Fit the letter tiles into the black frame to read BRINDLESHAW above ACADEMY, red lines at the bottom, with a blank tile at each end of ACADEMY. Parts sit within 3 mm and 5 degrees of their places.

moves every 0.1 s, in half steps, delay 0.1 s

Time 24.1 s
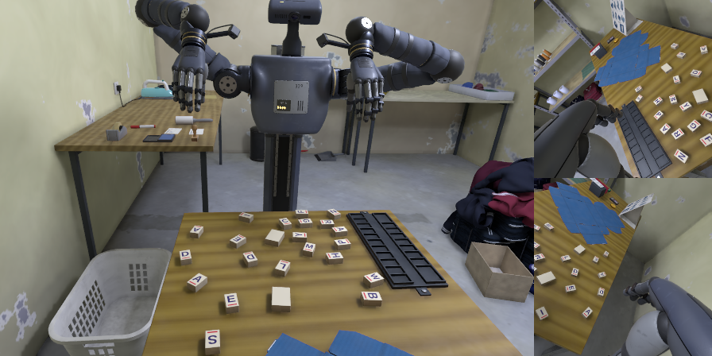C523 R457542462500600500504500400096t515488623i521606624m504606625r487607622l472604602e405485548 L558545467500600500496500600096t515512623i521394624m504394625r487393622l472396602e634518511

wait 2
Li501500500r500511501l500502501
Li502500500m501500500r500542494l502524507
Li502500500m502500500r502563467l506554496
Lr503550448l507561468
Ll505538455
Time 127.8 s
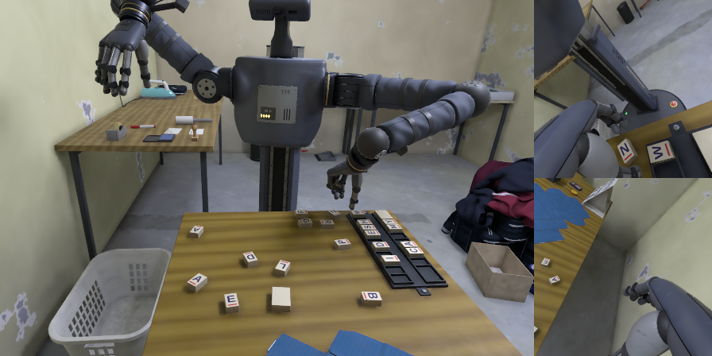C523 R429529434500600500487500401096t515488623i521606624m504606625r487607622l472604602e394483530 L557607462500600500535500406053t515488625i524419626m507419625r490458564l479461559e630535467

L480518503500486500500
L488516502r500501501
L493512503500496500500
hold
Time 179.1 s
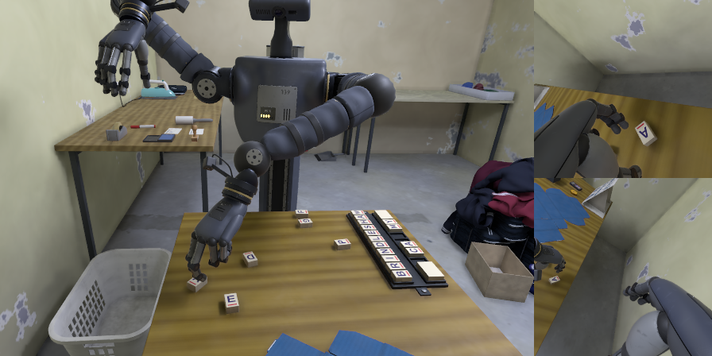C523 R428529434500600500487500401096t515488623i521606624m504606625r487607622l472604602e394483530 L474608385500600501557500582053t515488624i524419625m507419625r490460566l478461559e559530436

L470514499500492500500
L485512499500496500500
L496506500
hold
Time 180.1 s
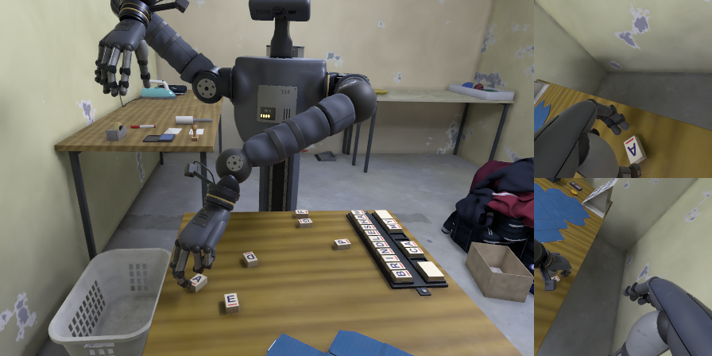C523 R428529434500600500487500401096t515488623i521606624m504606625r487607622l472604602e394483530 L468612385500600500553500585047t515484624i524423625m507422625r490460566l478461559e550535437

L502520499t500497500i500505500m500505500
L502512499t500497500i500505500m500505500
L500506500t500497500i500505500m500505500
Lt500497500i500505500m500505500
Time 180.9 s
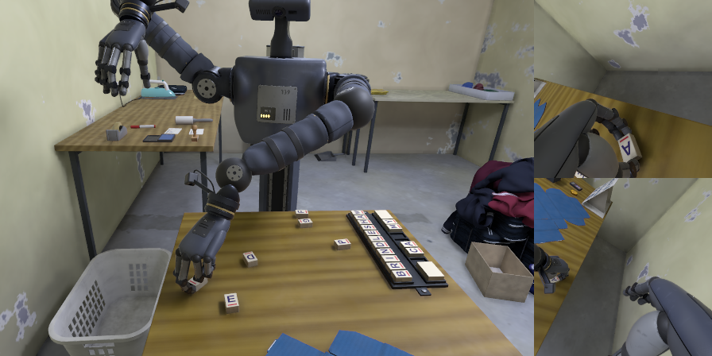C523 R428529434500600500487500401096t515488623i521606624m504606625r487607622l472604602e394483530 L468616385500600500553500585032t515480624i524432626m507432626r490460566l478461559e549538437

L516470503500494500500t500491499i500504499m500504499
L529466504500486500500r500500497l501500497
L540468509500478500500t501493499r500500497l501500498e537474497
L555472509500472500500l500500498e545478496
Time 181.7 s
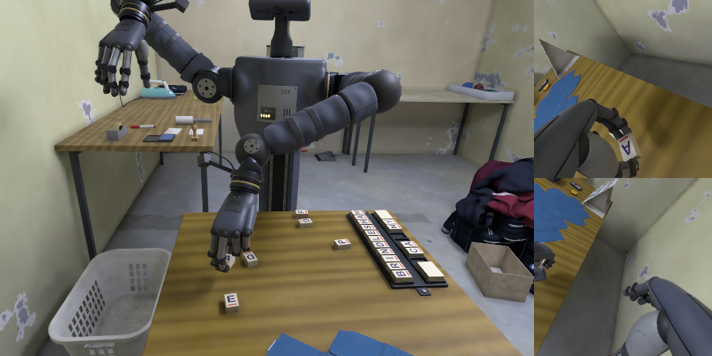C523 R429529434500600500487500401096t515488623i521606624m504606625r487607622l472604602e394483530 L485605388499600499524501597031t515478624i524432625m507432626r490460559l479460554e563527437

L573500513501462497500e537488503
L573500513501462497500e536488504
L573500513500462500500r500499499l500499499e534488504
L573500513500462500500e536490506
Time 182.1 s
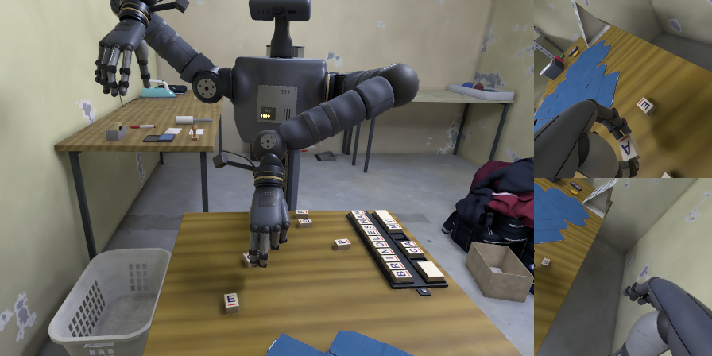C523 R428529434500600500487500401096t515488623i521606624m504606625r487607622l472604602e394483530 L501604391500600500495500600031t515478624i524432625m507432626r490459559l478459553e572524437

L573500513502462499500e532494505
L571500514502462499500e534494506
L571500514502462499500e537496507
L573500513499462498500e535496508
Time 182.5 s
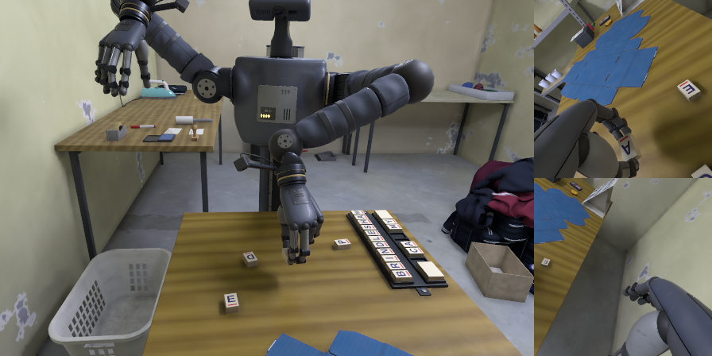C523 R428529434500600500487500401096t515488623i521606624m504606625r487607622l472604602e394483530 L517604394499600500466500594031t515478624i524432625m507432626r490458558l478458552e580523439

L573500513499462498500e533496509
L573500513502462499500e536496510
L573500511502464499500
L571500514500464500500
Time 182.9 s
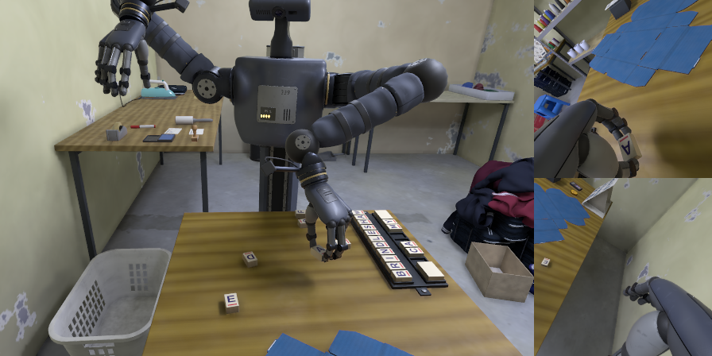C523 R428529434500600500487500401096t515488623i521606624m504606625r487607622l472604602e394483530 L534604397500600500440500580031t515478624i524432625m507432626r490458558l478458552e588522441

L571500514500462500500
L573500513502462499500
L573500513502462499500e535500514
L571500514500462500500e533500515
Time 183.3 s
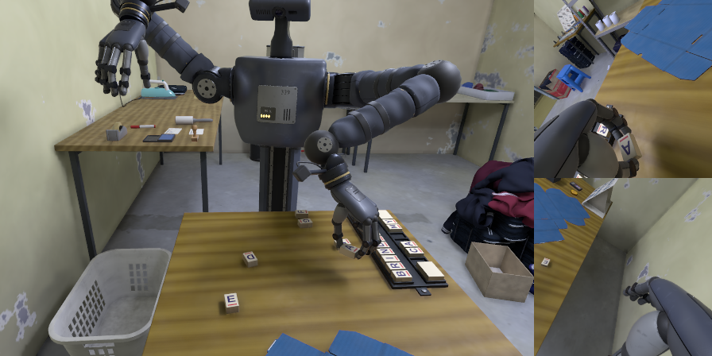C523 R429529434500600500487500401096t515488623i521606624m504606625r487607622l472604602e394483530 L550604400500600500420500560031t515478624i524432625m507432626r490458558l478458552e597523444

L573500513499462498500e534500517
L573500513502462499500e534504517
L573498511500462500500e537504520
L573500513500462500500e536504521
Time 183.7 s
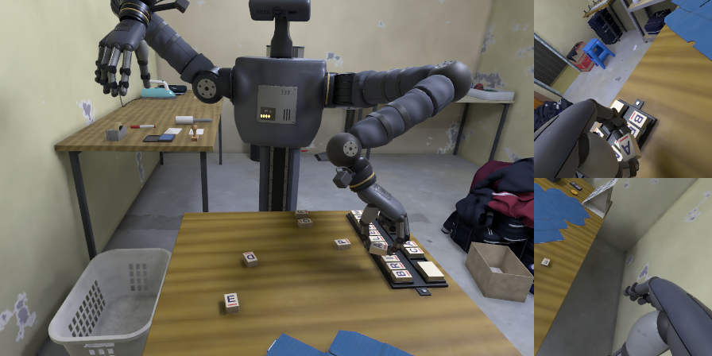C523 R428529434500600500487500401096t515488623i521606624m504606625r487607622l472604602e394483530 L564605402500600500407500538031t515478624i524432625m507432626r490458558l478458552e606523448

L571502514500462500500
L566506511501466497500
L559512510502470499500
L546516508500476500500
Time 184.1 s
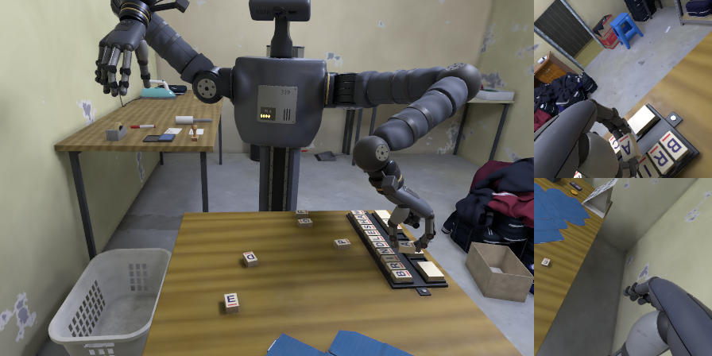C523 R429529434500600500487500401096t515488623i521606624m504606625r487607622l472604602e394483530 L582605405500600500400500506031t515478624i524432625m507432626r490458558l478458552e613525452

L534518506500482500500
L521516505500490500500
L511512502499494498500
hold
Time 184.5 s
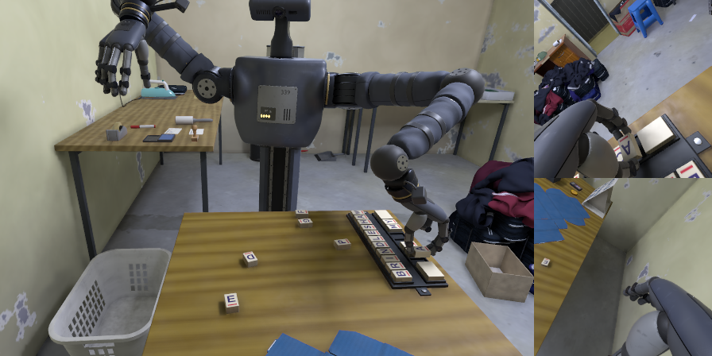C523 R429529434500600500487500401096t515488623i521606624m504606625r487607622l472604602e394483530 L590609407500600500400500492031t515478624i524432625m507432626r490458558l478458552e617527455

hold
hold
hold
L501504502501498502500
L501510502
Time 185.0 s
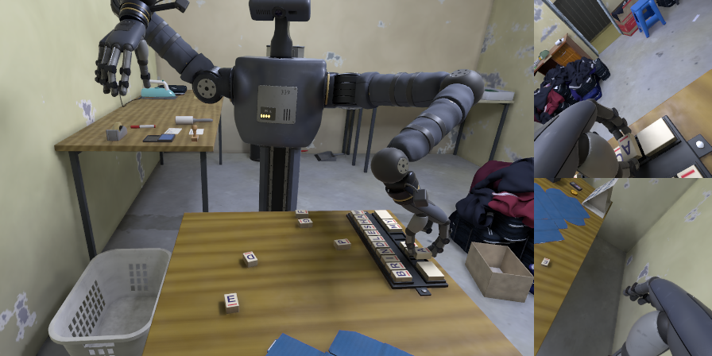C523 R429529434500600500487500401096t515488623i521606624m504606625r487607622l472604602e394483530 L591609407501600500400500491031t515478624i524432625m507432626r490458558l478458552e617528454

L501514502
L501514502
L501514502
L500512500
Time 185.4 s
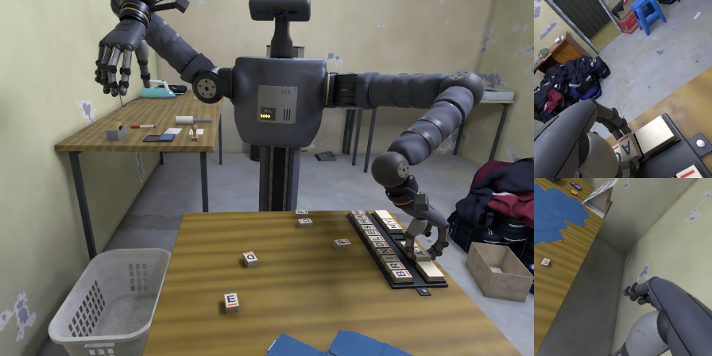C523 R429529434500600500487500401096t515488623i521606624m504606625r487607622l472604602e394483530 L591612407500600500401500490031t515478624i524432625m507432626r490458558l478458552e617529454

L499510498
L500508500
hold
hold
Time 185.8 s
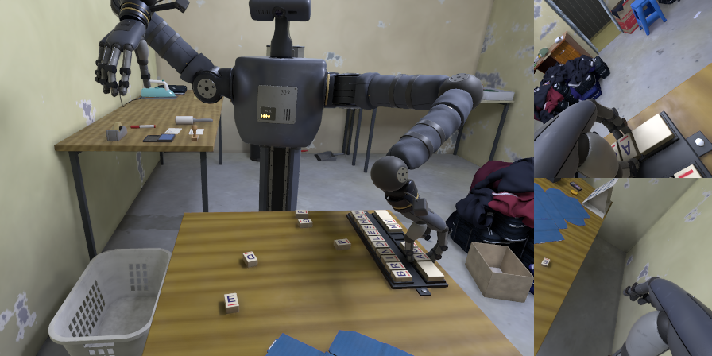C523 R429529434500600500487500401096t515488623i521606624m504606625r487607622l472604602e394483530 L591614407500600500401500490031t515479624i524432625m507431626r490458558l478458552e617530454

L498502501t501494499i500502500m499504499
Lt500498500i500501500m500501500
Lt500501500i500499500m500499500
L500500500t500502500i500498500m500498500e497492499
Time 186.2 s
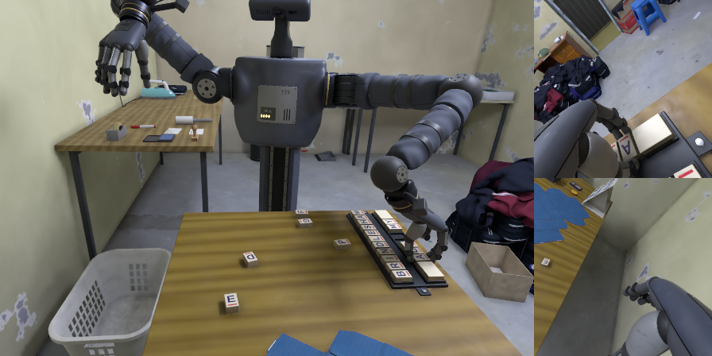C523 R429529434500600500487500401096t515488623i521606624m504606625r487607622l472604602e394483530 L591614407500600500401500490032t516479624i524432626m507431626r490458558l478458552e617530454

L500494500t500503500i500497500m500496500
L500488500t500504500i500496500m500495500
L493478498500502500500t500508500i500489500m500489500r500500502l500501501
L483470496500506500500t500506500m500491500l501503503
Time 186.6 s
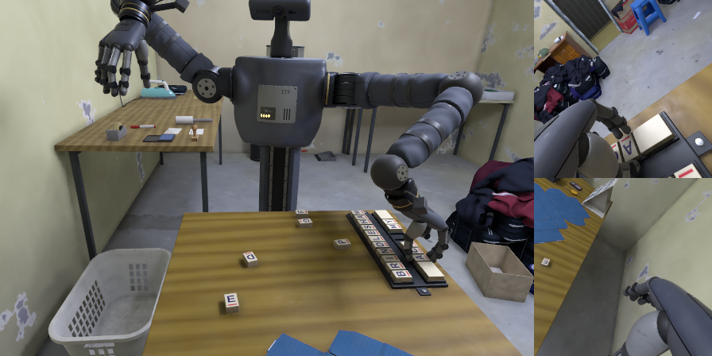C523 R428529434500600500487500401096t515488623i521606624m504606625r487607622l472604602e394483530 L591613407500600500400500490037t515481625i524429626m507428626r490458558l478458552e616529454

L464468490500514500500m500495500r500501506l500501503
L448470481500520500500l500501502
L431480475500526500500r500501505l500500502
L419492473500532500500r500500502e448490468
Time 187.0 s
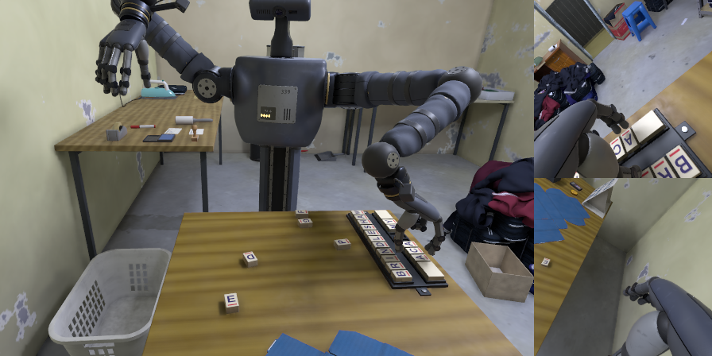C523 R429529434500600500487500401096t515488623i521606624m504606625r487607622l472604602e394483530 L583606405500600500400500500053t515488625i524419626m507419626r490459563l478460555e613526452

L411500469500536500500r500500502l501500502e441494467
L407500469500538500500e437496468
L407500469500538500500l500500502e438498472
L407498469498536501500l500500502e437500475
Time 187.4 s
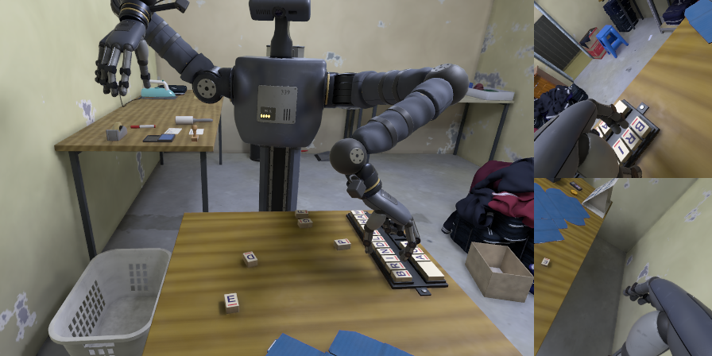C523 R428529434500600500487500401096t515488623i521606624m504606625r487607622l472604602e394483530 L564606398500600501403500526054t515488625i524419626m507419626r490460566l479461557e600524445

L407500469498536501500e438502478
L407500469500538500500e437502481
L409500468500536500500
L409500468498536501500
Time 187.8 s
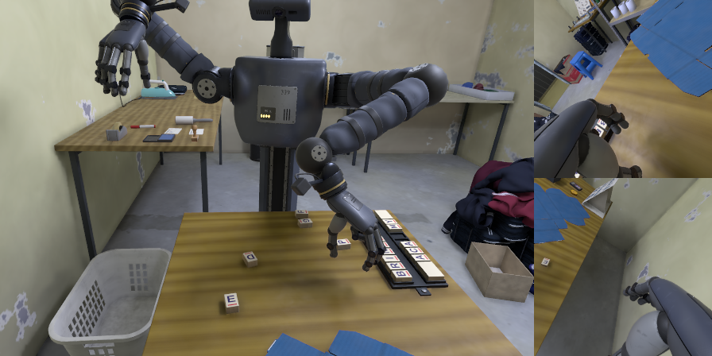C523 R429529434500600500487500401096t515488623i521606624m504606625r487607622l472604602e394483530 L543605391500600501415500552054t515488625i524419626m507419626r490460566l479461559e586525439

L407500469498538501500
L407500469499538503500e441508492
L410500470501536502500e438504495
L409498468500536500500
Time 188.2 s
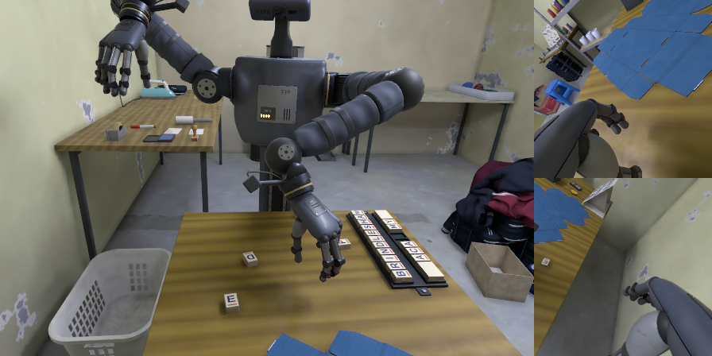C523 R429529434500600500487500401096t515488623i521606624m504606625r487607622l472604602e394483530 L523606384500600500433500574054t515488625i524419626m507419626r490460566l479461559e572527437

L409500468498536501500
L410504470498536501500
L417510472498534501500
L426514474498530501500
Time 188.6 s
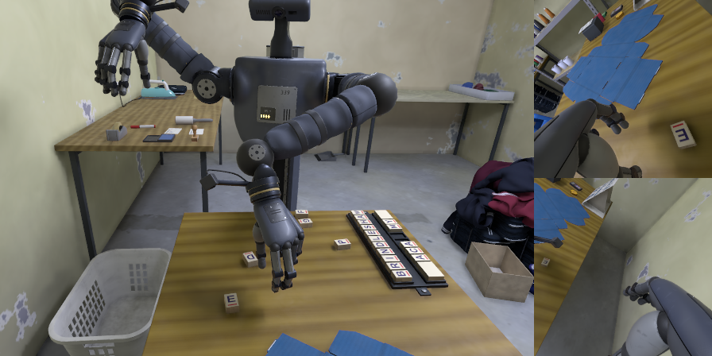C523 R428529434500600500487500401096t515488623i521606624m504606625r487607622l472604602e394483530 L502606377501600500456500590054t515488625i524419626m507419626r490460566l479461559e558531436

L441516479499524503500
L458516484499516503500
L475516490498510501500
L487512494500506500500
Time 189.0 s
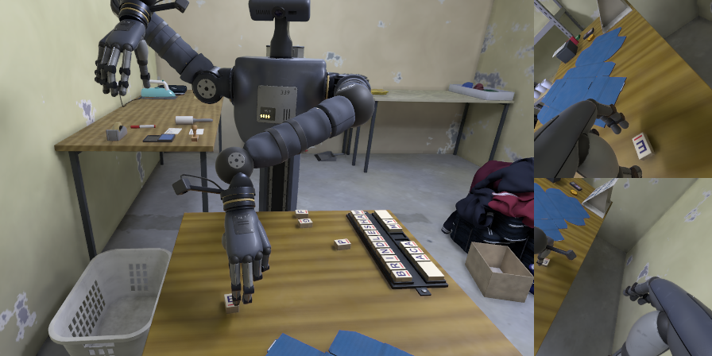C523 R428529434500600500487500401096t515488623i521606624m504606625r487607622l472604602e394483530 L489609372500600500474500596054t515488625i524419626m507419626r490460566l479461559e548537438

Re498500501 Le498514501
hold
hold
L500500500
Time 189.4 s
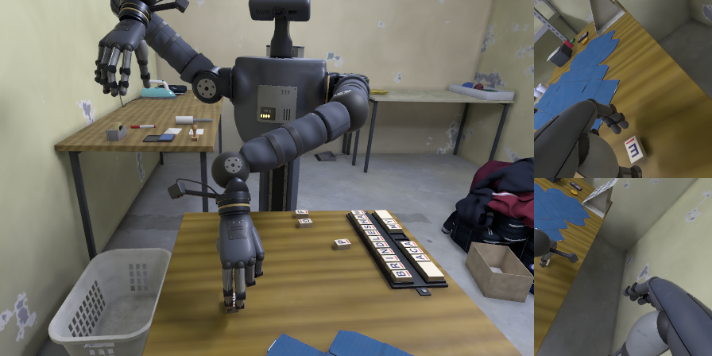C523 R428529434500600500487500401096t515488623i521606624m504606625r487607622l472604602e394483530 L487611371500600500476500597054t515488625i524419626m507419626r490460566l479461559e547540438

L500502500t500496500i500504500m499505500
L500512500t500495500i500505500m499506500
L502522499t500495500i500505500m500506500e500524500
L502524499500498500500t500496500i500506500m500506500e501528502
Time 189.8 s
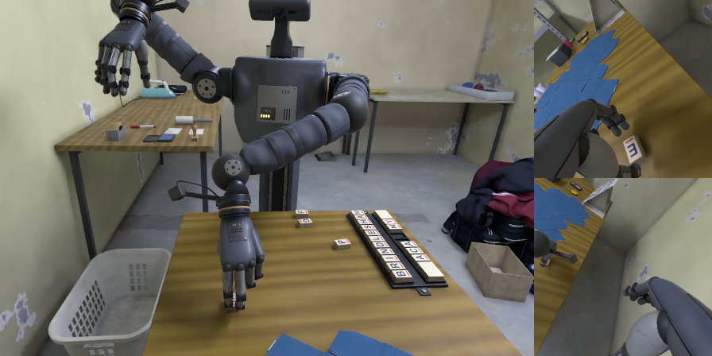C523 R428529434500600500487500401096t515488623i521606624m504606625r487607622l472604602e394483530 L487613371500600500476500597046t515484625i524423626m506424626r490460566l479461559e546541438

L502520499t500496500i500506500m500506500e499520503
L500512500t500496500i500506500m500506500e501516502
Lt500495500i500506500m500506500e503510501
Lt500495500i500506500m500506500
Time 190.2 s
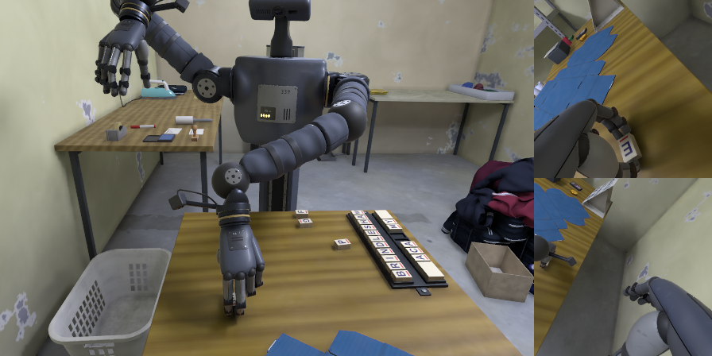C523 R428529434500600500487500401096t515488623i521606624m504606625r487607622l472604602e394483530 L487616371500600500475500597034t515480625i524430626m506431626r490460566l479461559e546546438

Lt499500500i500506500m500501500
L500496500t500495499i499502499m500502498
L500490500t500490498i499503499m500504498r500500497l500500498e506504500
L508478505500498500500t501489498i499502499
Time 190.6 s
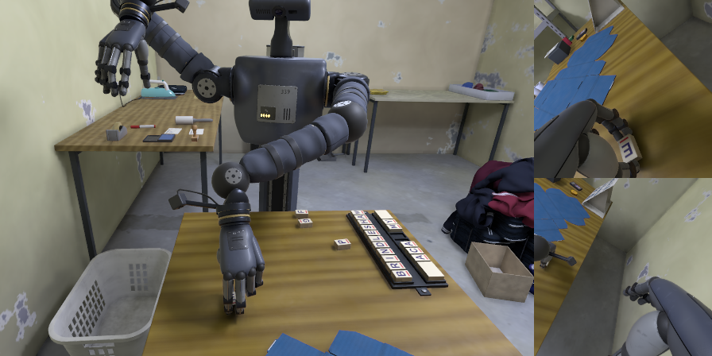C523 R428529434500600500487500401096t515488623i521606624m504606625r487607622l472604602e394483530 L487616371500600500475500597032t515480625i524433626m506433625r490460566l479461559e546546438

L519470510500494500500i500504499m500505499r500500497l501500497
L533464520498486501500r500500497
L551468532500480500500l501499498
L567472543500474500500r500500497l500500498
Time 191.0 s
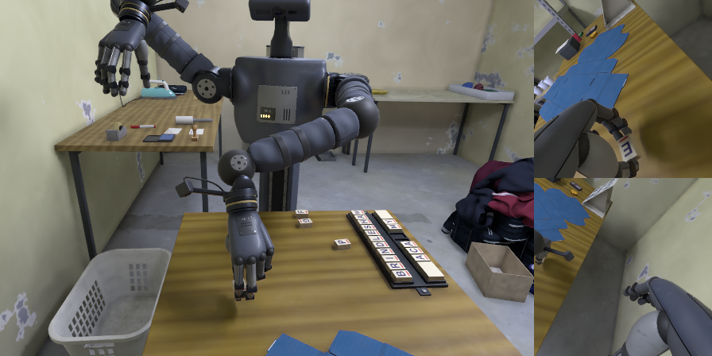C523 R428529434500600500487500401096t515488623i521606624m504606625r487607622l472604602e394483530 L491610373500600500470500595031t515479624i524433626m506433626r490460562l479461556e553543437

L578478550502468499500
Re500500500 L586484553502464499500r500499497l500500498e570476499
L591490555502464499500e569480502
L592494557502462499500e573480507
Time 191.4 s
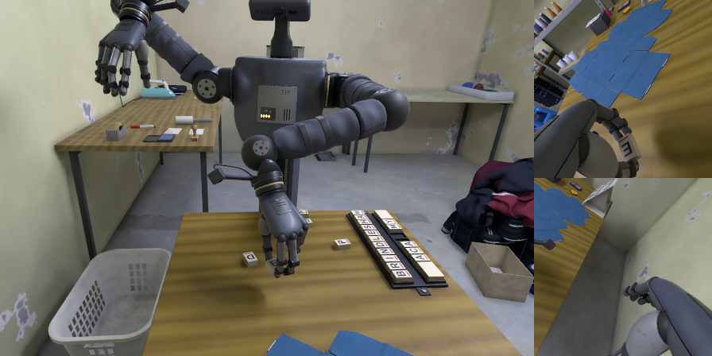C523 R429529434500600500487500401096t515488623i521606624m504606625r487607622l472604602e394483530 L510605385500600499446500584031t515479624i524433626m506433626r491459559l479460554e568538436

L592500557502462499500r499499499l500499499e567486509
L592502557502462499500e569490513
L592502557502464499500e568496515
L592500557502464499500e569498519
